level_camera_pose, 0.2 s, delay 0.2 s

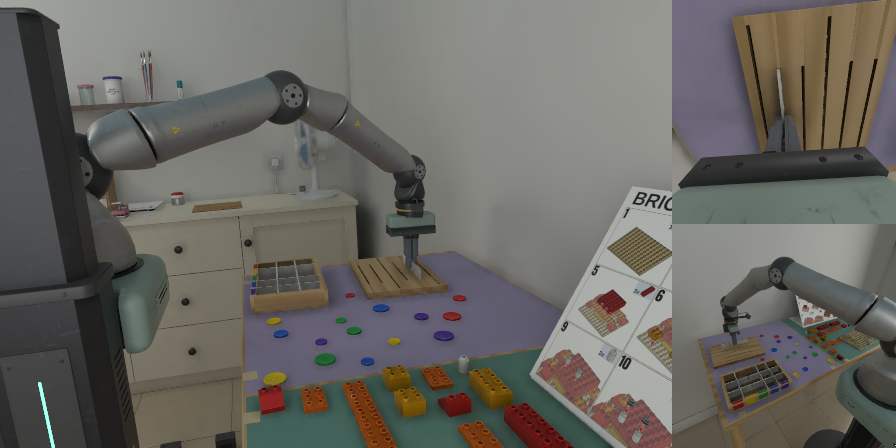R 165 333 1077, 0 100 0, -99 0 -12, 2. Base. Camera 369, -1 21 98, 100 6 0
R541583519500600500401500488002 B500500500

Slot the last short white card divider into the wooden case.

R541579519500600500401500487000
